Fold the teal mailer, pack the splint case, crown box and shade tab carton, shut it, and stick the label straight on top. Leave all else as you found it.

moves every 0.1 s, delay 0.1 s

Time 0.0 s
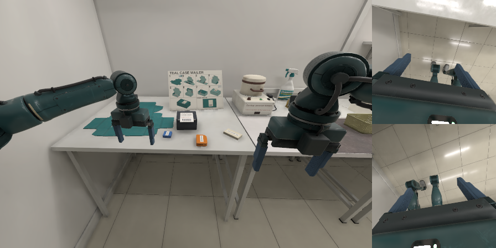C530 R557564308500600500599500488110e619521268 L453580353500600500599500489110e398535303 E507530

hold
R500499500 L500499500
R500495500e500495500 L500495500e500495500
R500489500e500489500 L500489500e500489500
R500484500e500484500 L500484500e500483500
R500481500e500481500 L500480500e500481500
R500476500e500478500 L500476500e500478500
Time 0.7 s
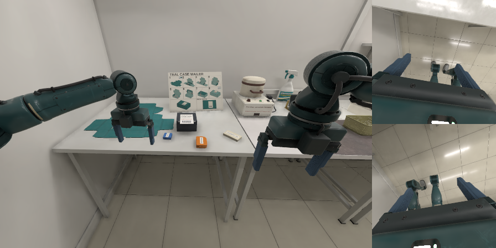C530 R557564308500600500599500488110e619520268 L453579353500600500599500489110e398534303 E507530

R500473500e499476500 L500473500e501476500
R500476500e499478500 L500476500e501478500
R500481500e500481500 L500480500e500481500
R500481500e500481500 L500481500e500481500
R500480500e500481500 L500481500e500481500
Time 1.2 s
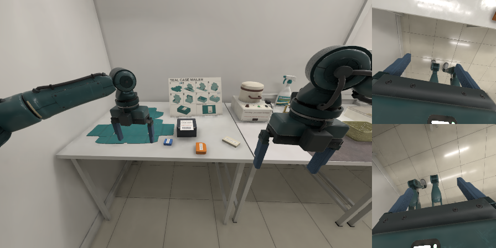C530 R557562308500600500599500488110e619519268 L453578353500600500599500489110e398533303 E507530

R500481500e500481500 L500481500e500481500
R500482500e500481500 L500482500e500481500
R500481500e500481500 L500481500e500481500
R500482500e500481500 L500482500e500482500
R500482500e500481500 L500482500e500482500
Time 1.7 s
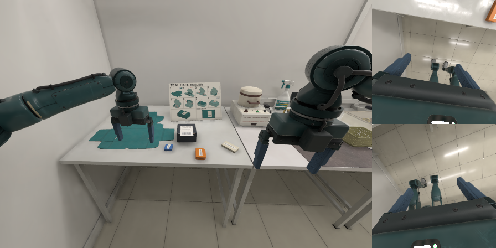C530 R557562308500600500599500488110e618519268 L453577353500600500599500489110e398533303 E507530

R500482500e500481500 L500482500e500481500
R500481500e500481500 L500481500e500481500
R500481500e500481500 L500481500e500481500
R500481500e500481500 L500482500e500481500
R500480500e500481500 L500481500e500481500
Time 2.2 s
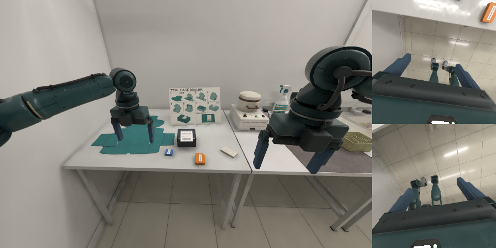C530 R557562308500600500599500488110e618520268 L453578353500600500599500489110e398534303 E507530

R500481500e500481500 L500481500e500481500
R500481500e500481500 L500481500e500481500
R500482500e500481500 L500481500e500481500
R500482500e500482500 L500482500e500481500
R500482500e500482500 L500482500e500482500
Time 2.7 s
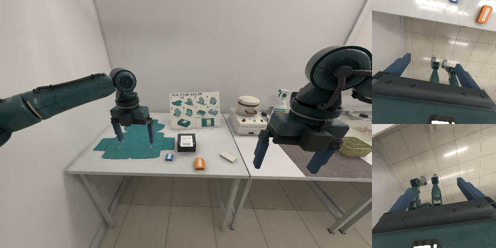C530 R557562308500600500599500488110e619520268 L453578353500600500599500489110e398534303 E507530

R500482500e500482500 L500482500e500482500
R500482500e500482500 L500482500e500482500
R500484500e500483500 L500483500e500483500
R500487500e501484500 L500487500e500485500
R500492500e501488500 L500493500e499488500
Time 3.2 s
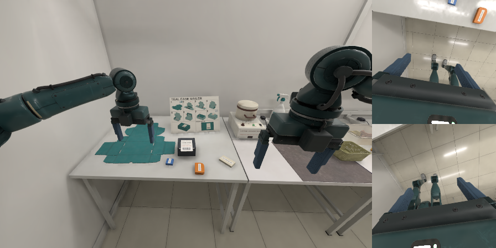C530 R557562308500600500599500488110e619519268 L453578353500600500599500489110e398533303 E507530

hold
hold
hold
hold
hold
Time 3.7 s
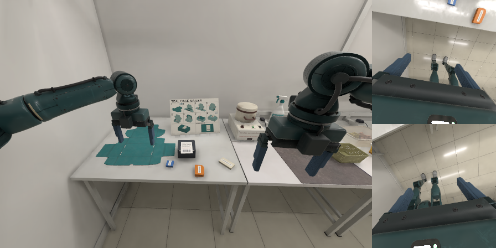C530 R557564308500600500599500488110e619521268 L453580353500600500599500489110e398535303 E507530

L500499500
R498501500500501501500
R494502499499502503500
R489504497498503506500
R485505496497504508500
R480505495495506510500
R475505494494509513500e499504503
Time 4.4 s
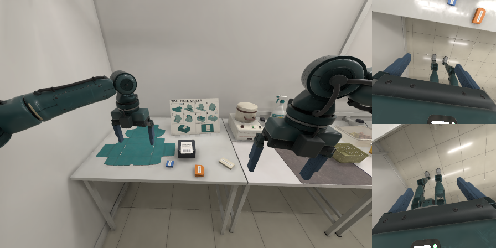C530 R552566306491600497598508483110e619523269 L453580353500600500599500489110e398535303 E507530

R470505494492511516500e500505502
R466504492490513518500e501507502
R462502491488515519500e501510503
R459498492486518521500e501511503
R457494493482520522500e502513503
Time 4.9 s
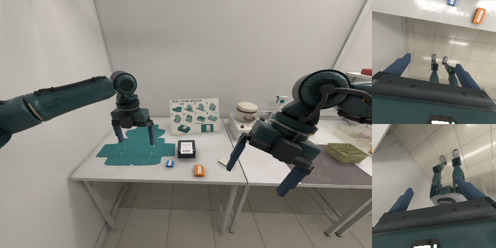C530 R534568302460591486585531458110e619527271 L453580353500600500599500489110e398535303 E507530

R457489495479523523500e501513503
R457484499476525524500e501515503
R459480504472527525500e502516502
R462477510468529525500
R467476517464531524500
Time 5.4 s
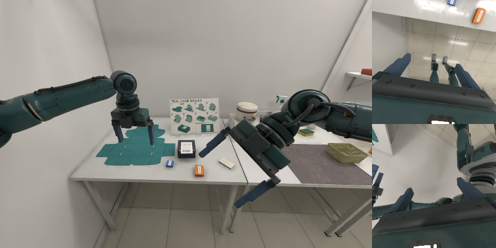C530 R514562301424562481548533419110e619533272 L453580353500600500599500489110e398535303 E507530

R474477524460532524500
R481479533456533524500
R489485541453533524500
R497494547451534523500
R505505551448534522500
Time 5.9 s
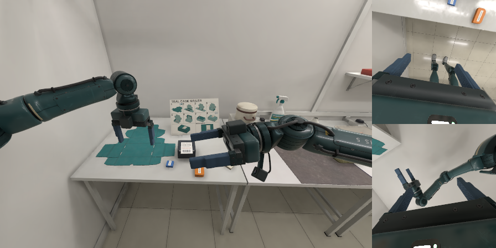C530 R502551318401513509487462408110e619545273 L453580353500600500599500489110e398535303 E507530

R511515551446534523500
R515525548444533524500
R517533542443533524500
R517539534444532525500e494519504
R516542524447530526500e493520504
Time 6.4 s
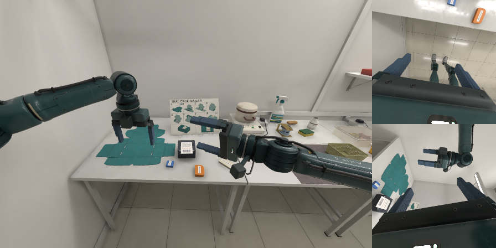C530 R507560340416507553483403485110e618553274 L453580353500600500599500489110e398535303 E507530

R516544516450530526500e493522503
R516546508453530525500e492520503
R516549501455531523500e492519503
R517550494457532522500e492519502
R517550487459532520500e492518501
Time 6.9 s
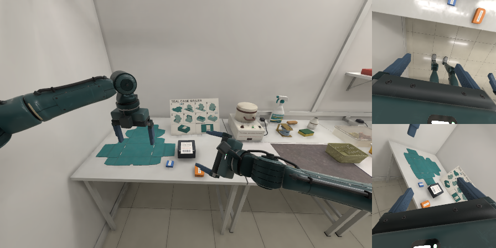C530 R516583347444534575540431561110e614563275 L453580353500600500599500489110e398535303 E507530

R517548481463533517500e492517501
R516546476465533514500e492517501
R515543472467532512500e492517500
R515538469470531510500e493516499
R515534466473530507500
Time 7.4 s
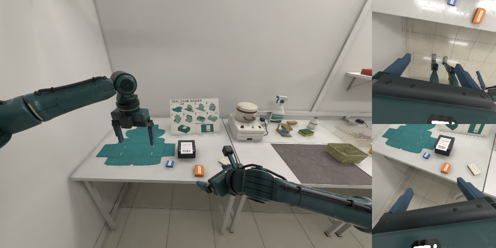C530 R525610336473573563590496543110e610574275 L453580353500600500599500489110e398535303 E507530

R514530465476528504500
R513525466478526502500
R512520467481524501500
R511517468483522499500
R510513471486520498500
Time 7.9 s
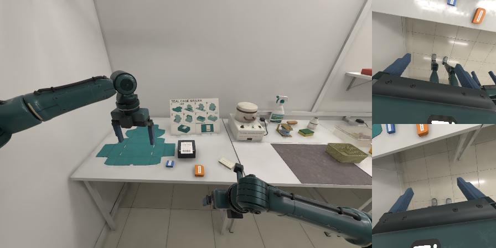C530 R532623318492592538599510495110e606581273 L453580353500600500599500489110e398535303 E507530

R509510474488517498500
R508508477490514498500
R507506482491512497500
R506504485493510497500
R504503489495507498500
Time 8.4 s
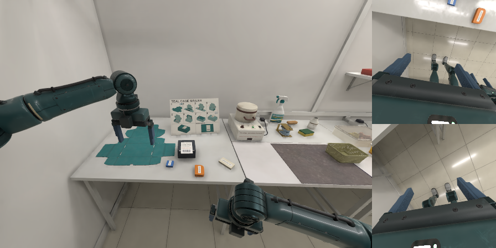C530 R536628306504598520594503466110e604585272 L453580353500600500599500489110e398535303 E507530

R502502493497504499500
R501501497
hold
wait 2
L501501501500501500500
L505503502501502501500
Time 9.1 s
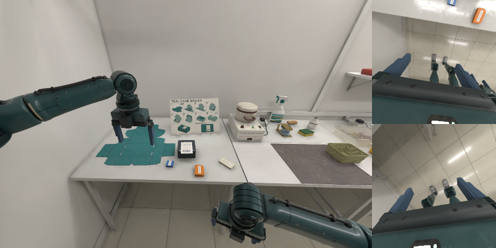C530 R537628303507598516592500461110e604585272 L453580353500600500599500489110e398535303 E507530

L510507503502505502500e506509505
L516512504504508503500e511515509
R500500500 L521516506505510503500e515518511
L528518507506512503500e518522512
Re499501500 L534521506507514502500e522529512
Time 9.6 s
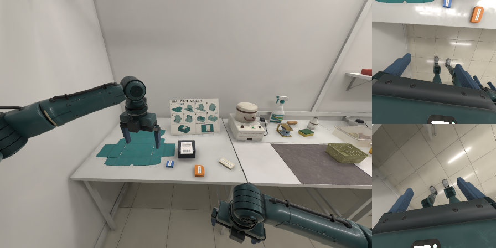C530 R537629303507598516592500461110e604585272 L460585355496600506597505477110e405542307 E507530

L539523505508515501500e525536511
L544524504509516500500e528539509
L547524502509515498500e531543506
L549523499509514496500e533548501
L549522497509511495500e534552495
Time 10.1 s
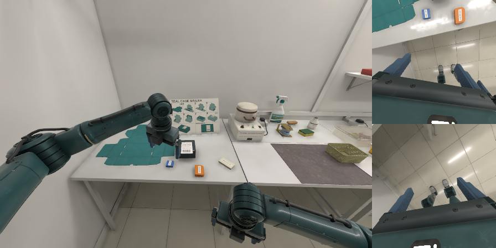C530 R537628303507598516592500461110e604585272 L482597357500598521587510453110e420563311 E507530

L547521495509509494500e535553489
L542520493508506493500e535553483
L535519493507503492500e534552477
L527519493506499492500e533550471
L519519493504496493500e532546467
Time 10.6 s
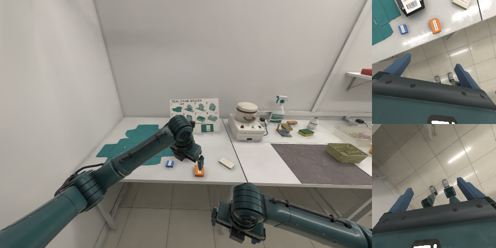C530 R537629303507598516592500461110e604586272 L504608354514593533582507444110e438590302 E507530

L511520492502494495500e531541464
L503522492500492496500e529535462
L497524491499491498500e526529462
L492524490498490499500e522524464
L490523489497491500500e520519467
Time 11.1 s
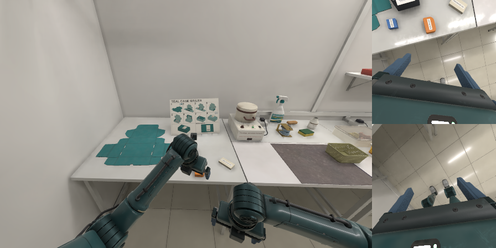C530 R537629303507598516592500461110e604586272 L507619350517592536589501455110e453607283 E507530

L489521490496492501500e517514472
L490519491497493501500e513510477
L491515492497494501500e509507482
L494509494e506504489
L497504497499499501500e503502495
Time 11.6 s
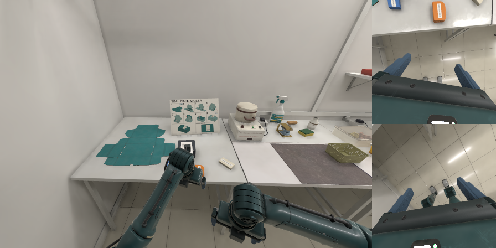C530 R537629303507598516592500461110e604586272 L502628345512594532594500467110e459612272 E507530

hold
hold
hold
Le496499503
Le491499506
hold
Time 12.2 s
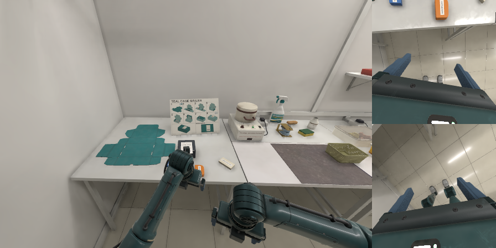C530 R537628303507598516592500461110e604586272 L502629344511594532594500467110e457612273 E507530

hold
hold
B501500500
B506501503
B514504508
B524507513
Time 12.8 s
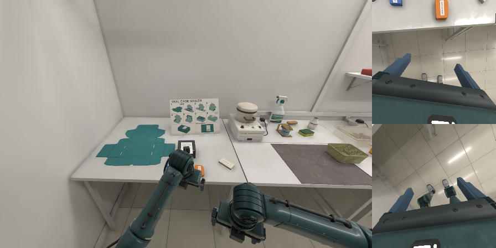C530 R537628304507598516592500461110e603586274 L502629345511594532594500467110e456612274 E507530

B534510518
B543512523
B551514527
B557516530
B562518532
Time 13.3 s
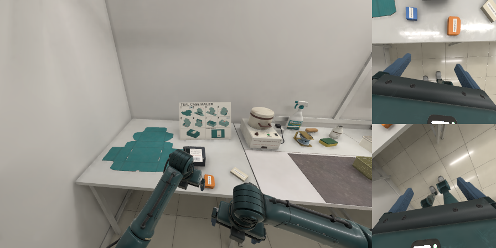C530 R537628303507598516592500461110e604586272 L502629345511594532594500467110e457612273 E507530

B565519535
B568520536
B568520536
B567520536
B565520535
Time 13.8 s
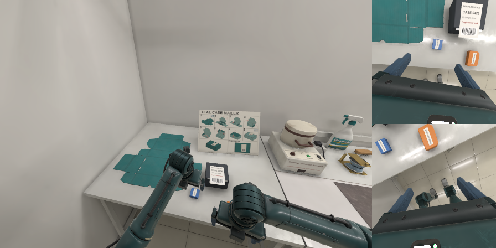C530 R537629303507598516592500461110e603585277 L502629344511594532594500467110e456612276 E507530

B561518533
B556516530
B550514527
B543512523
B534510518
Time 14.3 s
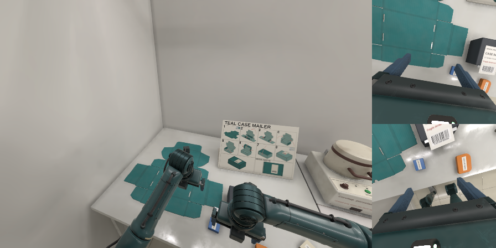C530 R537629303507599516592500461110e603585275 L502629344511594532594500467110e456612275 E507530

B525507513
B515504508
hold
hold
hold
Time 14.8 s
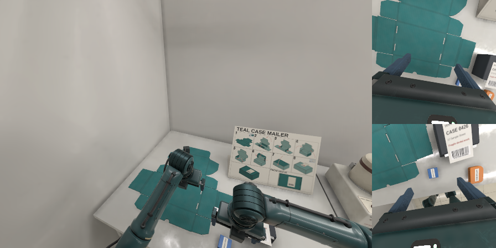C530 R537629303507599516592500461110e604585272 L502629344511594532594500467110e457612273 E507530

hold
hold
E501504
E504523
E508552
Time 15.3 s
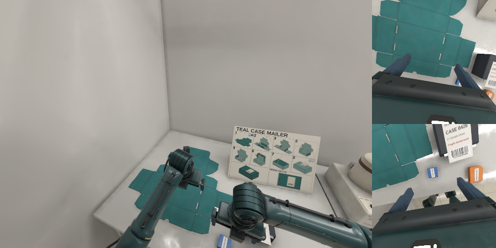C530 R537628303507598516592500461110e604585272 L502629344511594532594500467110e457612273 E507531

E512578
E513587
E511572
hold
hold
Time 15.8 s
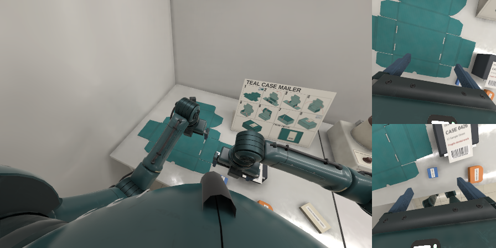C551 R541621305508598516590500456110e606578270 L508621348513594532592500462110e459605279 E510552

hold
hold
hold
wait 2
R500502500 L500502500
R500508500e500508500 L500508500e500508500
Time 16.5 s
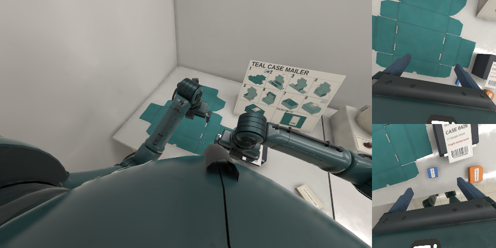C554 R542621305508598516590500456110e606577270 L509621349513594532592500461110e460604280 E511554

R500514500e500515500 L500514500e500515500
R500517500e500518501 L500517500e500518501
R500512500e500512501 L500511500e500513501
Re500505500 L500505500
R500500500
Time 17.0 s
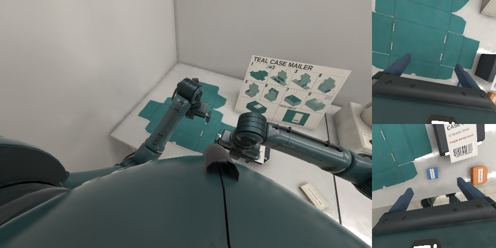C554 R542620305508598516590500456110e606577270 L509620349513594531592500461110e460604280 E511554

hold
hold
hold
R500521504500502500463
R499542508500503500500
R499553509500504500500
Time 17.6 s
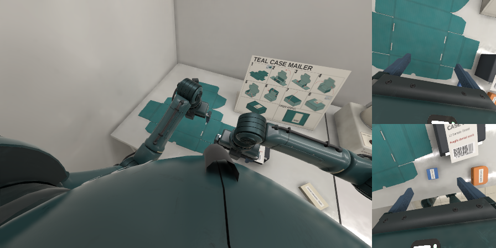C554 R542623306508598516589500455108e606578269 L509621349513594532592500461110e460604280 E511554

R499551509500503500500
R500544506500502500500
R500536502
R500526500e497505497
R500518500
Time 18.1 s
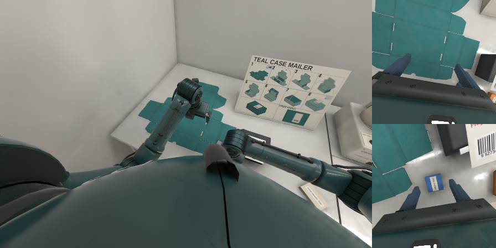C554 R542649310509599515587500451073e601587265 L509621349513594531592500461110e460604280 E511554

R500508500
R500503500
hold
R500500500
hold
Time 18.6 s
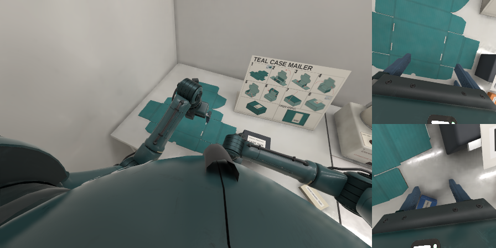C554 R542652310509599515587500451073e601587265 L509621349513594531592500461110e460604280 E511554

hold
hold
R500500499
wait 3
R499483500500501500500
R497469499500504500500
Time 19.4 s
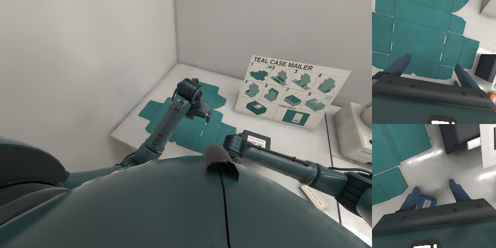C554 R542650309509599515587500450073e601586265 L509621349513594531592500461110e460604280 E511554

R490472496499515501500
R482486491497527503500
R476495488496534504500e477517502
R476501488496534503500e476517500
R481514490497527502500e480516496
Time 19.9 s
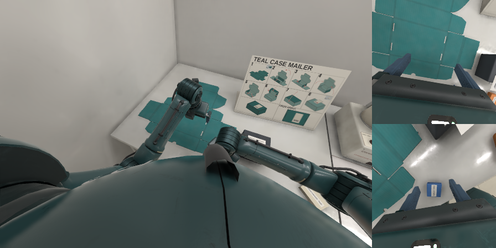C554 R534642306509599508561501421073e596590266 L509621349513594531592500461110e460604280 E511554

R487525493498518502500
R494525497500509501500
R498518499
R500509500
hold
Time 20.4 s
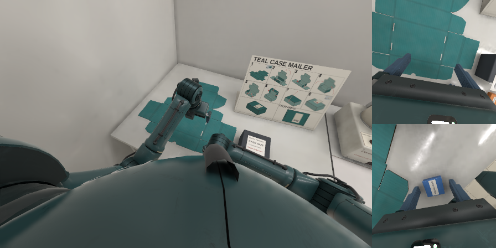C554 R529652303508600504542500409073e589596263 L509621349513594531592500461110e460604280 E511554

R500500500
hold
R500500500500500500460
R500500500500500500460
R500500500500500500460
R500500500500500500460
R500500500500500500460
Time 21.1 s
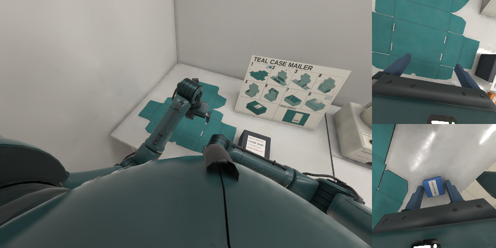C554 R529652303508600504542500409051e589596263 L509621349513594531592500461110e460604280 E511554

R500500500500500500490
R501496499500499500490 L499504501
R506477496500496500490 L496525506
R515459491500491500500 L493549510
R532466480500481500500 L494563509
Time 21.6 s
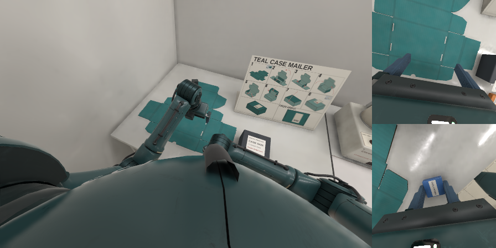C554 R531646302508600505546501411044e593594263 L508627350513594531592500461110e457605278 E511554

R547485469499471500500e554472475 L496562505
R554498463499466500500e560464464 L499540501
R551500465500467500500e553461461
R532500477500479500500 L500501500
R512500491499492500500
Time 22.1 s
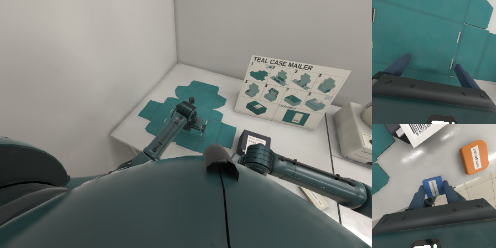C554 R554639286505600508583500445044e619578248 L507647352513594531592500461110e455607275 E511554

hold
hold
hold
hold
R500519500 L500507500
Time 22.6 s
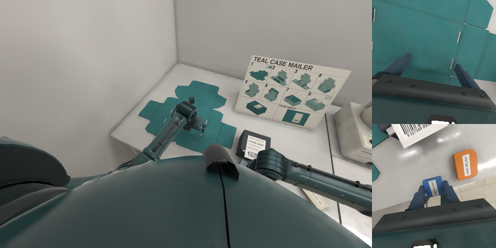C554 R555639286504600507585500447044e619577248 L507647352513594531592500461110e455607275 E511554

R500535500 L500513500
R500533499 L500517500
R500519500501500500521 L499515497
R500508500 L492510484500501500500
R500503500 L484507468499503500500
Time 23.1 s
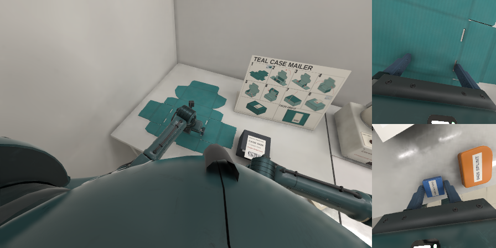C554 R555652286505600508585500447059e616581246 L506653350514594533592500461110e454608273 E511554

L478507459
R500498500 L478507457498503501500
R500486500 L478507456498503501500
R500472501 L478507456497503501500
R500465501 L477507456497503501500
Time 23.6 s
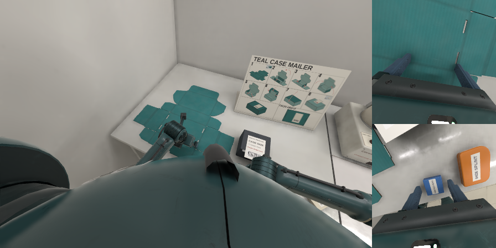C554 R555648286505600508585500447065e617581246 L497653332516593533590500456110e443612258 E511554

R500467501 L477507457498503502500
R500479500 L478508457498503501500
R496491501499497499520e499498508 L479505462497504502500
R475497507499484497500e482510527 L485495484497513504500
R450496514499470495500e462521548 L491484512497524506500
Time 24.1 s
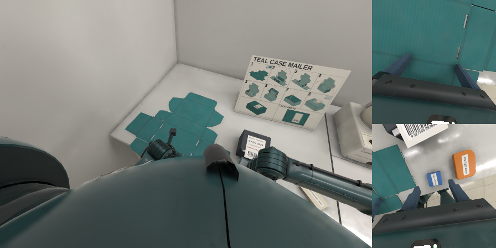C554 R554637286505600507586499450075e618578249 L487652313518594530587500450110e430611241 E511554

R436495518499462494500e448522558 L495483537498536507500
R435494518499460494500e443514556 L496491546497543508500
R436494517499460494500e441505552 L495495549497546509500
R436494517500460495500e439498547 L495496550497547508500
R436494517499461495500e438492542 L494497550498547508500
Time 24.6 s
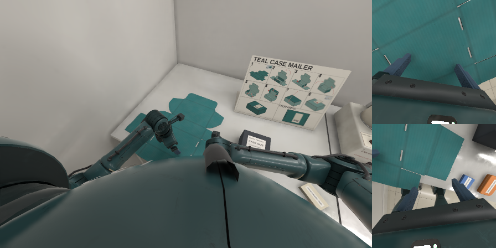C554 R518634296510599512597487523085e586585280 L484647335519598510525505403110e423604276 E511554

R435494517499461494500 L494497550498547508500
R435494517499460494500 L494496550498547508500
R436497517499461495500 L493496547498544508500
R445509515500467496500 L495497530499528505500
R457521511500474497500
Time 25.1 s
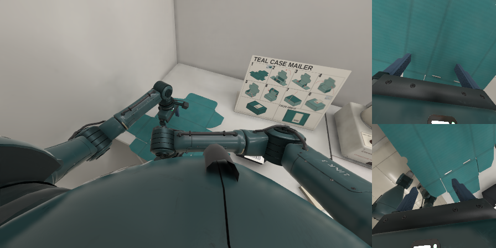C554 R486633304511598517559480578085e554578293 L480646359508600495453499412110e431589302 E511554

R476518506500485499500
R491508502
R499502500500499501500 L500501501501500500500
hold
hold
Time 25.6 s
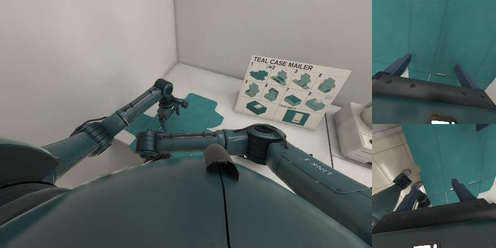C554 R480638306510598518547479586085e548577292 L480646359508600496451500413110e430589302 E511554

hold
hold
L500500499
L501501499
hold
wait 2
